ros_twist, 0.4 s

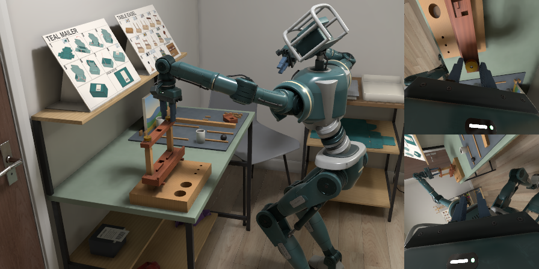R 300 -156 279, 1 87 -50, 1 -50 -87, 24. L 359 618 251, 1 -1 -100, 100 -5 1, 37. Base. Camera -709 1743 835, 58 -72 -39, -79 -62 -3

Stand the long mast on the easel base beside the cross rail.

right_twist: {linear: {x: 0.000, y: 0.000, z: 0.000}, angular: {x: 0.00, y: 0.00, z: 0.00}}
right_gripper: {position: 0.024}
left_twist: {linear: {x: 0.000, y: 0.000, z: 0.034}, angular: {x: 0.00, y: 0.00, z: 0.00}}
left_gripper: {position: 0.037}
cmd_vel: {linear: {x: 0.000, y: 0.000}, angular: {z: 0.000}}
